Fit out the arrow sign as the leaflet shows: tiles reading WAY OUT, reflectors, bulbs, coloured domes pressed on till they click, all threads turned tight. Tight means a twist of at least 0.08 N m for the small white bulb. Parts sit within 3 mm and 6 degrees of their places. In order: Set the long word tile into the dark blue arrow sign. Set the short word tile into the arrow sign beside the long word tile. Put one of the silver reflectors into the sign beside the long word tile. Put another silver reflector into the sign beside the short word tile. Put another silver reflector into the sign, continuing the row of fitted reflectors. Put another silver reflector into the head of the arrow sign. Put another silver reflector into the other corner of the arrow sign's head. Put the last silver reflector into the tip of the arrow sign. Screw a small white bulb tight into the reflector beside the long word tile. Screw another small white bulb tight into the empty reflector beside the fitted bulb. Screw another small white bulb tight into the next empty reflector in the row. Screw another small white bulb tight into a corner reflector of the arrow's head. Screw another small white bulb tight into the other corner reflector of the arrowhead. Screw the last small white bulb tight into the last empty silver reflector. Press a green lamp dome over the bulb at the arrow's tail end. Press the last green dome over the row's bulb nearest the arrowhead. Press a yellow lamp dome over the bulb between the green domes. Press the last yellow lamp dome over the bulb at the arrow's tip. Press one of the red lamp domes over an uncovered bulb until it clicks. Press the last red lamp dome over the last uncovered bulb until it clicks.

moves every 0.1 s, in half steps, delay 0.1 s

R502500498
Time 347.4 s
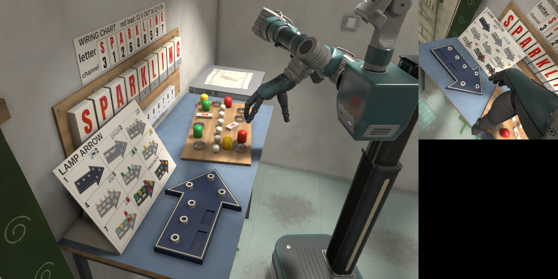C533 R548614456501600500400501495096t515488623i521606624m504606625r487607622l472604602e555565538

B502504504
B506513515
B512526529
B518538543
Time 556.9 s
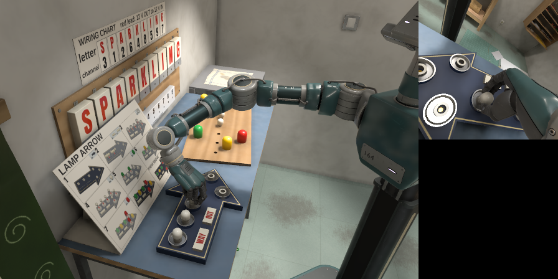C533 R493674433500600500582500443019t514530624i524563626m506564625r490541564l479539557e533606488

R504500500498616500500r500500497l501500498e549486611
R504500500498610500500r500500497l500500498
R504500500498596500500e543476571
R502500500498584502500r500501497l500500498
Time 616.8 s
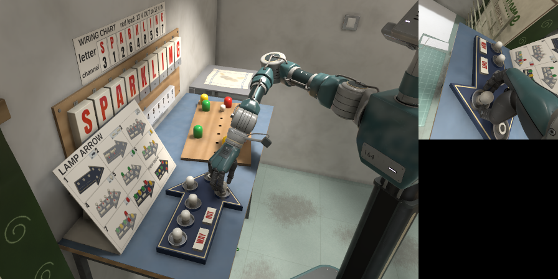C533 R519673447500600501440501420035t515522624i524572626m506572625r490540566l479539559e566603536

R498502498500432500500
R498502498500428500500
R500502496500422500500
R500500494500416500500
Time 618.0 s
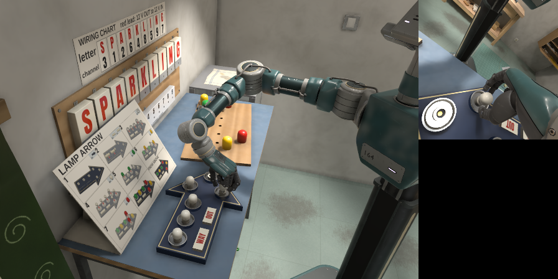C533 R518673447500600498598499483035t515522624i524572626m506572625r490540566l479539559e541603508

R500500498504386502500e474486440
R500502498504392502500t500501501i500497500m500498500
R500502498504430502500t500507501i500491500m500492500
R502502500504482502500t500512500i500487500m500488500
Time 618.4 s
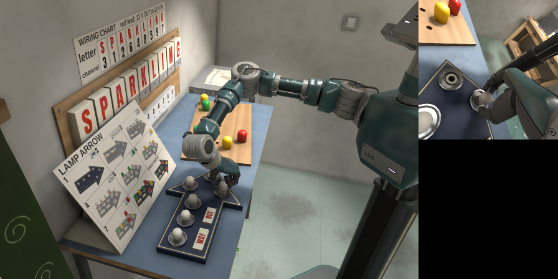C533 R518672446501600499582500557033t515522625i524570626m506571625r490540566l479539559e535599494

R502502502502542502500t500512500i500493500m500489500
R500502500500586500500t500501499i499498499m500499499e517506543
R500502500498608500500t501508497i498494497m500497497r500500499l500500499
R500502500500614500500t503517494i498490497m499493496r500500497l500500497
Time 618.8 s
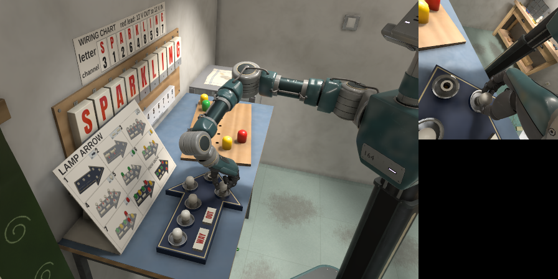C533 R518673447500600500597500524022t514528625i524564626m507565626r490540566l479539559e536600497

R502500502500616500500t504522493i498487496m499489496l501500497e543510583
R502500500498616500500r500500497
R502500500498614500500m500489496r500500497l501501498
R502500500498614500500i497487496l500500498
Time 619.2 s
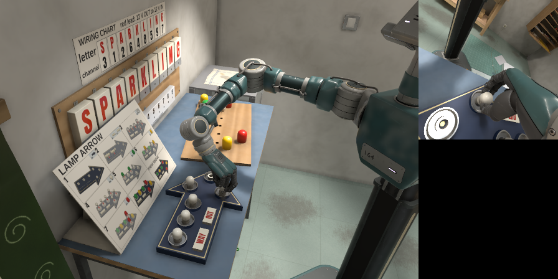C533 R518673447500600500583500444019t514530624i525563626m506564625r490540562l479539556e543602512

R504502500498616502500r500500497l500500498
R504500502498614502500l500500498
R502500500498602500500r500501497l500501498
R502502500500588500500
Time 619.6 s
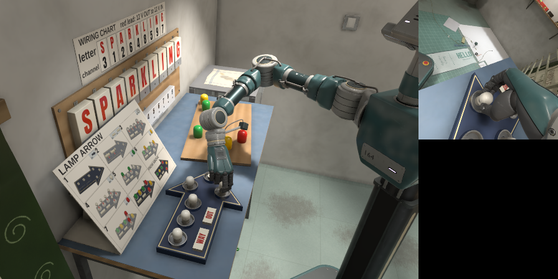C533 R518673447500600500516500401019t514530624i524564626m506564626r491540559l479540553e557603528

R502502500500580502500
R504502500500576502500r499501499l500501498
R504502498500572500500
R504502498500570500500
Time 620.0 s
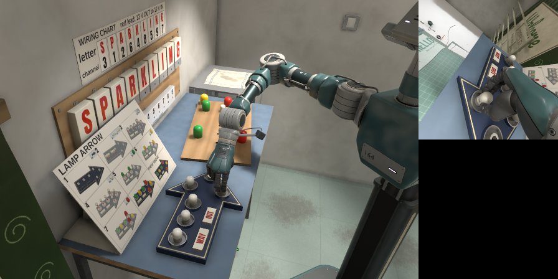C533 R518673447500600500460500408019t515531624i524564626m506564626r490541557l478541551e565604535

R504502498500570500500t502519493r500501499
R504502496500572500500
R502502496500574500500
R502500496500580500500e469494480
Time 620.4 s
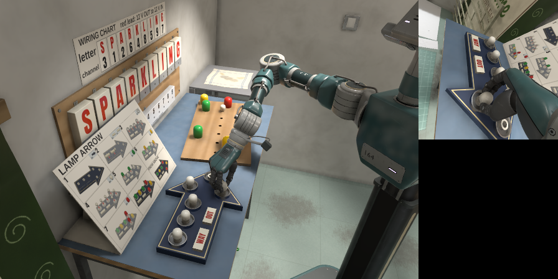C533 R518673447501600500420501440019t515531624i524564626m506564626r490542556l478541551e565604535

R502500496500590500500
R502502494500598500500e436496442
R500502494502606500500
R500500494502612500500
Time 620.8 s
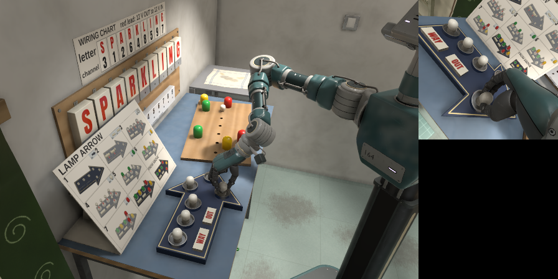C533 R518673447500600499400500502019t515530624i524564626m506564625r490542556l478541551e555603526

R500500496500614500500
R502500496500596500500e456504433
R502500496502554498500
R502500496502518498500
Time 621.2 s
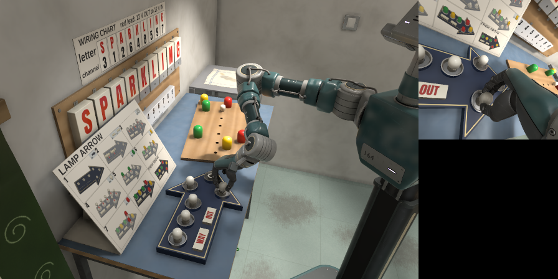C533 R518673446499600499427500568019t515530624i524563626m506564625r490542556l478541551e541605508

hold
R502500496
R502500496500498500500t502512497i499492498m500494498
R502500496500494500500t500502500i500499500m500499500
R502500496500494500500t500499500i500501500m500501500
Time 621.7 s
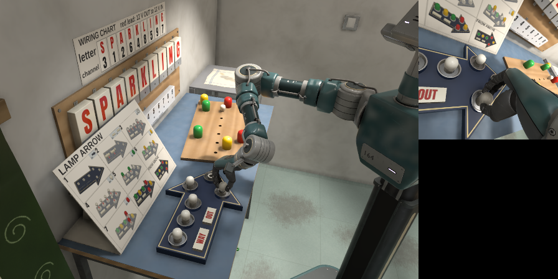C533 R518673446500600500429500570019t515530624i524563626m506564625r490542556l478541551e539605505

R502500496500496500500t500499500i499501500m500501500
R500500496500482500500t500498499i499501499m500502499
R500502498500442500500t500497500i500502500
R502502500500408500500t500493500i500508499m500506499r500499502l500499502
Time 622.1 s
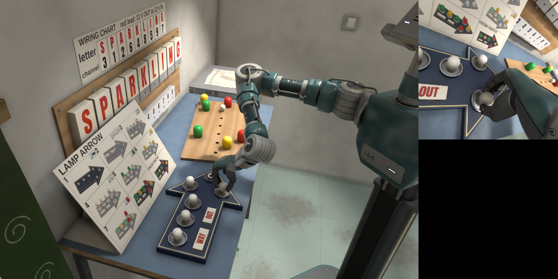C533 R518673446500600500424500565024t515528624i524566626m506567626r490542556l478541551e540605507

R504500502502394500500t500495501i500507500m500506500r500499504l500499503e577492605
R504500500502392502500i500504499m500504500l501498506
R504500498500392502500r500499506l500500504
R502502500500398500500i500499500m500499500l500500502
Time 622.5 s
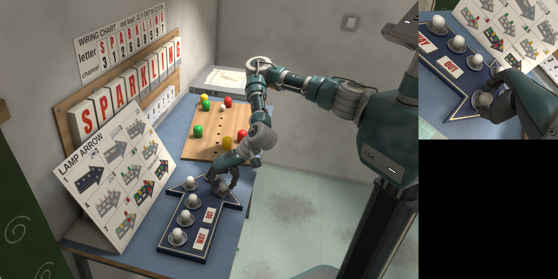C533 R518673446500600501400500500036t514522625i524573626m506573625r490541560l478540554e552603524

R500500502500410500500r500499505l500500502
R500500500498420500500r500500502
R500500500498424502500r500500502
R498502500498428502500l501500501
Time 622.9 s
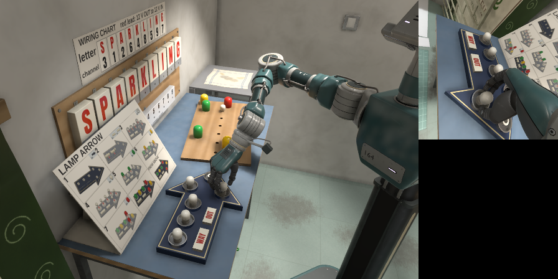C533 R519673447501600501422501437035t514522625i524572626m506572625r490540565l478540558e564604535

R498502500498430500500
R498502498500430500500l500500501
R498500496500428500500l500499501
R500502496500426500500
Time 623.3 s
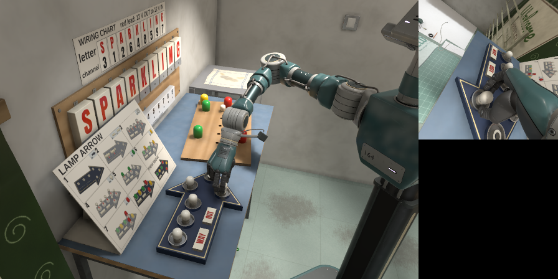C533 R519673447500600501463500407035t514522625i524572626m506572625r490540566l479540559e566603535

R500502496500420500500
R500500496500406500500
R500500496502396500500
R500500494502392500500
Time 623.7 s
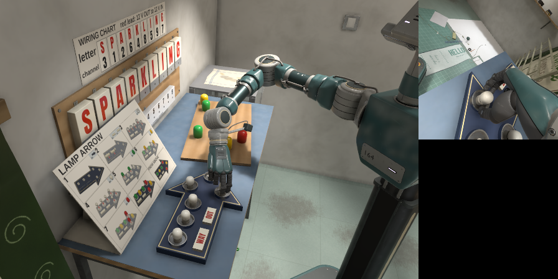C533 R518673447500600500522500402035t514522625i524572626m506572625r490540566l479539559e558604529

R502502496502390500500
R502502496502390500500
R500502498502390500500
R500502498504390500500
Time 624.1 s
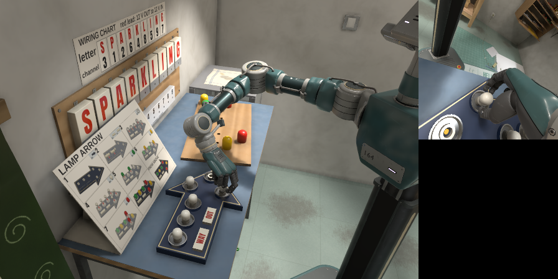C533 R518673447499600499584500446035t514522625i524572626m506572625r490540566l479539559e545606515

R500502498504390500500
R500500498504390502500
R500500498504408502500t501506500i500495500m500496500
Rt501512500i500489500m500490500
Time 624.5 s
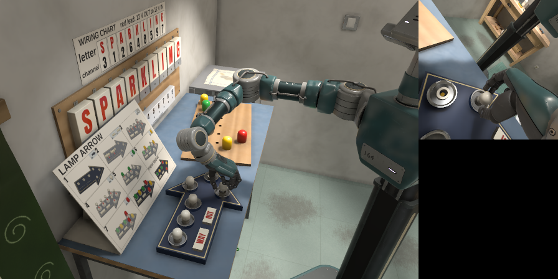C533 R518673447500600499597500523035t514522625i524572626m506572625r490540566l479539559e537607500

R502502500502508500500t500512500i500488500m500488500
R502502502502562500500t500504499i500498499m500499500r500500499
R502502502500598500500t501510496i499496498m500498498r500500498l500501498
R502502500500612500500t503519493i498493497m500495496r500500497l501500497e530460568
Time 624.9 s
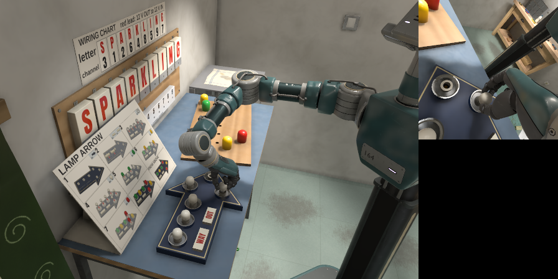C533 R518673447500600500597500524021t514528625i524564626m506565626r490540566l479539559e537608499

R502502500500614500500t504520493i498491497m500492496r500500497l501501497
R504500500500616500500t504521493i498490497m500491497r500500497l501501497
R504500502498616500500i498489497r500500497
R504500500498614502500r500500497l500500498
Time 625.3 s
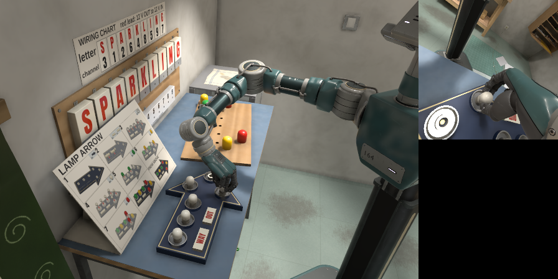C533 R518673447500600501584500446019t514531624i524564625m506565624r490540562l479540556e544603514

R504500500498612502500m499490496r500500497l500500498
R504500500498606500500
R502500500498598500500r500501497l500501498
R502500498500586500500
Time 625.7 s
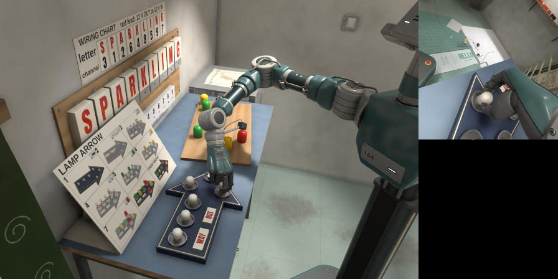C533 R518673447500600501520501402019t514531624i524565626m506565625r490540559l479540553e558604529

R502500498500576502500
R502500498500570502500t504519494i498488496r499501499l500501499
R504500498498570502500
R502502496500570500500
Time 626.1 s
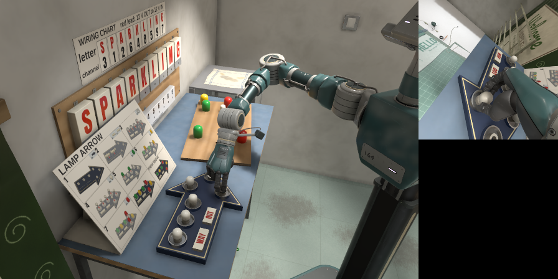C533 R518673447500600501463501407019t515531624i524565626m505565625r490541557l478541552e565604535

R502502496500568500500i498487496r500502499
R502502494500572500500
R502500494500578500500
R502500494500584500500
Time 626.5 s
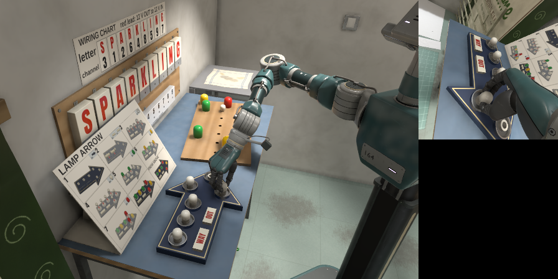C533 R518673447500600500422500437019t516531624i524565626m505565625r490543556l478542551e565605535

R500500494500596500500t501519493
R500502494500606500500e426486433
R498502494500612500500
R498500494500612500500t501517495i499489497m500492497e428490411
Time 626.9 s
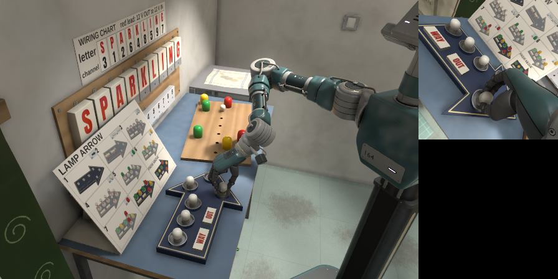C533 R519673447500600499400500500019t515531624i523565626m505565625r490543556l478542551e553605525

R500500496500580500500t501509498i500496499m500497499
R500500496502532500500t501501500i500501500m500501500
R500500498502502498500t502500500i500502500m500501500
Rt502499500i499503500m500502500
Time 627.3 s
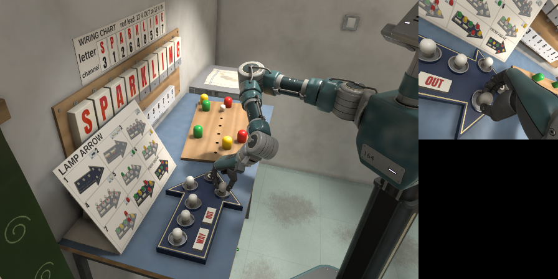C533 R518673446499600499415499552021t514529624i524565625m505565625r490543556l478542551e542605511

R502502498502466498500i500503500m500502500
R502502498502422500500t501498499i500504500m500504500
R504502500500394500500t500493500i500505500m500505500r500498504l501498502
R504500502500386500500i500503500m501504500r500499503l500499503
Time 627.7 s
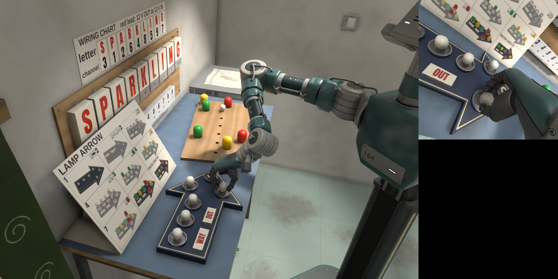C533 R518673446500600500404500528026t516527624i524569625m505568625r490543556l478542551e547604517

R502500500500392502500t500496500r500498506l500498506
R502500498500404502500t500499500r500500504
R502500498500414502500r500500504l500500502
R500500498498422500500r500500502l501500502
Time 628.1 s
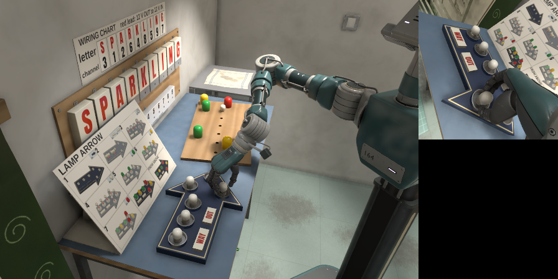C533 R519674447501600501411501454035t515522624i524572626m506572625r490541562l478539557e562604533

R498500500498426500500r500500502
R498500498498430500500r500500502
R498500498498432500500l500500501e502494502
R500502498500430500500r500499501
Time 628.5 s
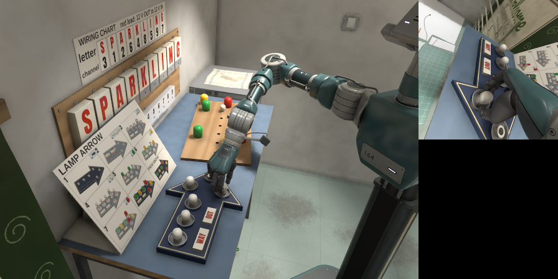C533 R519673447500600501448501415036t515521624i524572626m506572625r490541565l479539559e566604536

R500502496500428502500r500499501
R500502496500422500500
R500500496500412500500
R500500494500402500500
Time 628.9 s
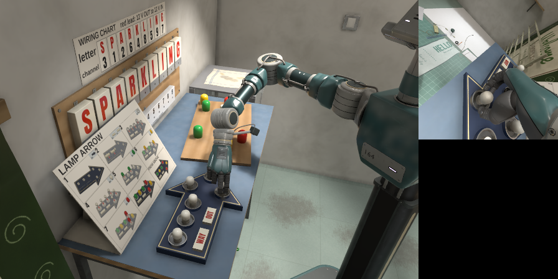C533 R518674447500600501498501400036t515521624i524572626m506572625r490540566l479539559e561603532

R500500496500394500500
R500500496502388500500
R500502496502386500500
R500502496502384500500
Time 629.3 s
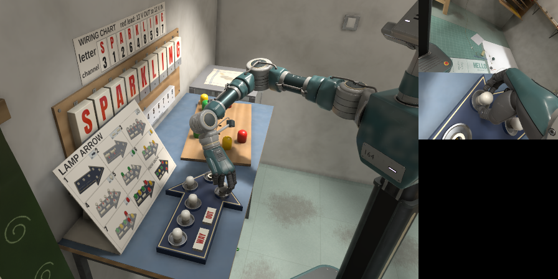C533 R518673447499600500567500425036t515521624i524572626m506572625r490540566l479539559e549605520

R500502498504384500500
R500500498504386502500
R502502498504386502500
R502502498504398502500
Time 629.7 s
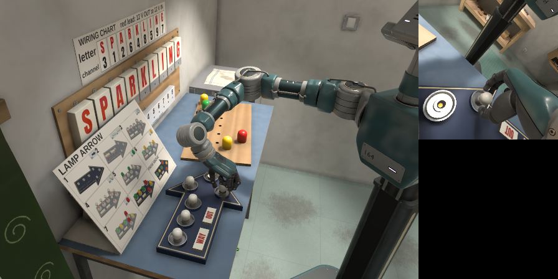C533 R518673447500600499600500499036t515521624i524572626m506572625r490540566l479539559e539607504

R502500498504440500500
R500500498
hold
R502502500502500502500
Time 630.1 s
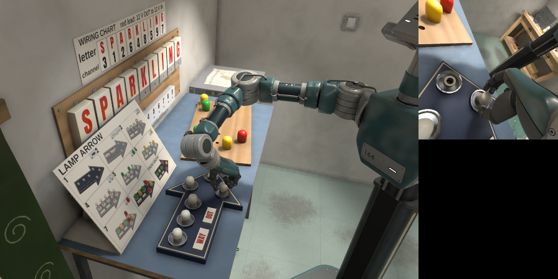C533 R518673447500600500590500544036t515521624i524572626m506572625r490540566l479539559e536607497

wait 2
R500500498
Rt500501500i500498500m500499500
R502500498500502500500t500507500i500493500m500494500
R502502498500508500500t500512500i500488500m500489500
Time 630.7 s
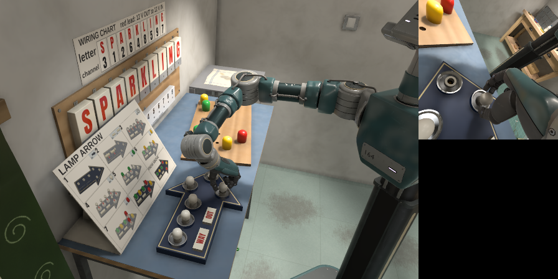C533 R517673447500600500590500544035t515522624i524571626m506572625r490540566l479539559e536607497

R502502498500540500500t500511500i500492500m500488500
R502502498498580500500t500501500i500499500m500501500
R502504500498606500500t501508497i499495498m500497498r500500499e530504564
R502502500498612500500t502520493i498489496m499491495r500500497l500500498
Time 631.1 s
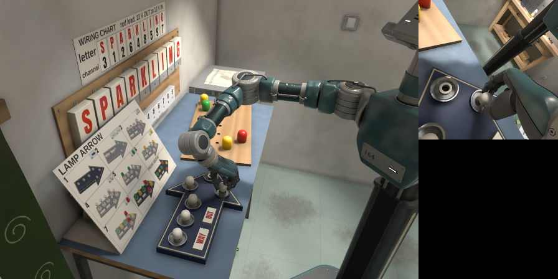C533 R518673447500600500599500516021t515528625i524564626m506565626r490540566l479539559e537609501

R502502498498614500500t504531487i497484494m499485493l501500497
R502502498498614500500i497484494m499485493r500500497
R502500498498614500500t504530488i497483494m500485494r500500497l501501498e564488586
R502500498498614500500r500500497l500500498
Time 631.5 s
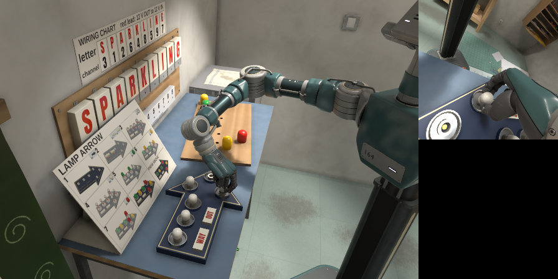C533 R518674447500600501579501439018t515531624i524563625m506564625r490540563l479539557e546609516

R502500498498610500500r500500497l500500498
R502502498498602502500
R502502498498594502500r500501497l500501498
R502502498498584500500
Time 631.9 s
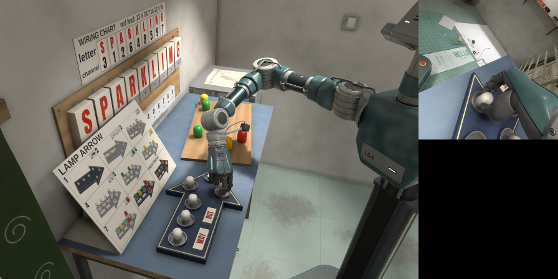C533 R518674447500600501512501401018t515531624i524563625m507565625r490540560l479540554e559606531

R500502498500574500500
R502502498500570500500m499484493r499501498l500501498
R502502498500570500500
R502502496500570498500
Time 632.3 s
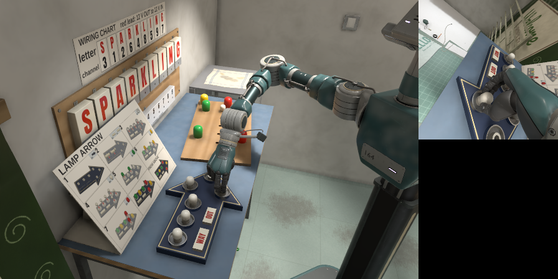C533 R519674447499600501457500410018t515531624i524563626m507565625r490541557l478541552e566605536

R502502496500570498500r500502499
R502502496500576500500
R500502496500584500500
R500502496500592500500
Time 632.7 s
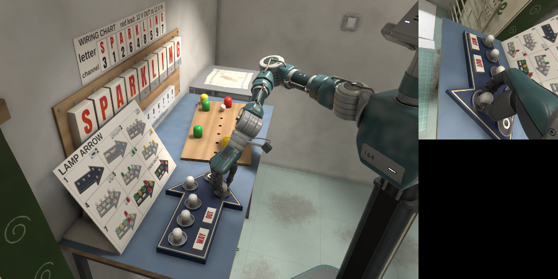C533 R519674447500600500417500444018t515531624i524563626m507565625r490543556l478542551e565606535

R500502496500602498500e441514448
R500502496500610498500
R500502496500614498500
R500502496502596500500t502519494i498489497m499490496
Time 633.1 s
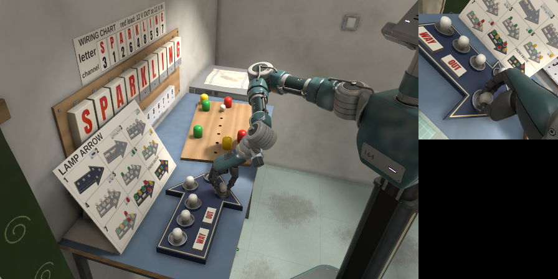C533 R518674446500600499401500512018t515531624i524563626m507565625r490543555l478542551e552610523

R500500496502550500500t500503499i500498499m500498499
R502500498502512498500t500499500i500501500m500501500
R502502498500498498500t501499500i500502500m500501500
R502502498500480500500t501499500i500502500m500502500e518486527
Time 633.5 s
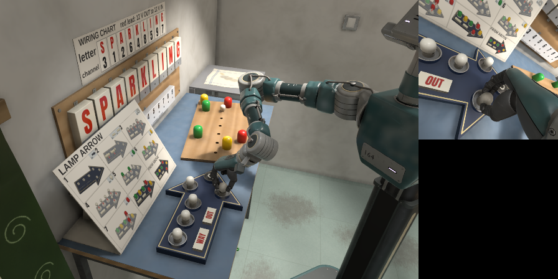C533 R518674446499600500415499552021t515529624i524564626m506566625r490543555l478542551e544614512

R502502498502440500500t500498500i500502500m500502500
R502502498502404500500t500493500i500507500m500507500r500498502l500499502
R504500500500388500500r500499504l500499503
R504500502500388500500t500496500m500503500r500497504l501497504
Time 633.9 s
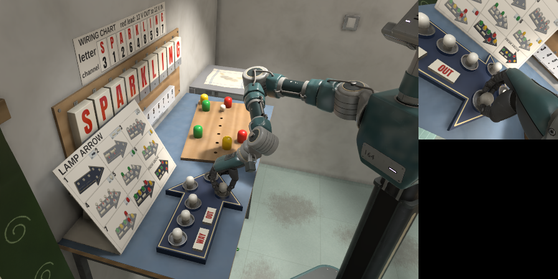C533 R518674446500600501401500516028t515526624i524568626m506570625r490543556l478541551e550611521

R502500500500398502500m500499500r500499506l501499505
R500500500500408502500r500499503
R500500498498416500500r500500502l500500503
R500500498498424500500r500500502
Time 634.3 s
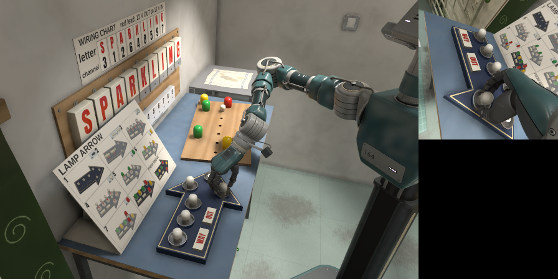C533 R519674447500600502416501445036t515522624i524572626m506572625r490540562l479539557e564607534

R498500498498430502500i500499500l500500502
R498500498500432502500r500500502
R498500498500432500500r500500502
R498502498500430500500
